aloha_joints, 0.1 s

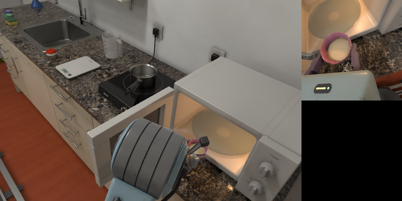R joints -11 31 14 122 -144 54 -44, 623 120 112, 87 -19 -45, -21 -98 0, 66. Torso joints 531. Base. Camera 132 -97 751, 56 54 -63, 72 -69 5
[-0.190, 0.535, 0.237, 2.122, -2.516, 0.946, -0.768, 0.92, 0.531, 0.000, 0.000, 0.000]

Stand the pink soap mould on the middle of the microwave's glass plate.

[-0.187, 0.618, 0.228, 2.025, -2.540, 0.924, -0.774, 0.86, 0.531, 0.000, 0.000, 0.000]
